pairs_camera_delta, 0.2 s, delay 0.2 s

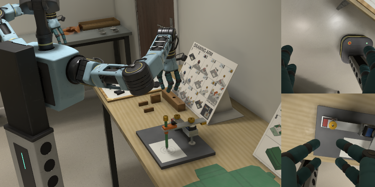R 121 -28 1562, 8 91 40, 48 32 -82, 25, tips 19 -20 131, 19 21 131, -19 20 131, -19 -21 131. L -483 -296 2103, 8 91 40, 76 20 -61, 112, tips 19 66 131, 19 -66 131, -19 -66 131, -19 66 131. Base. Camera 830, -8 -91 -40

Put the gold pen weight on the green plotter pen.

done
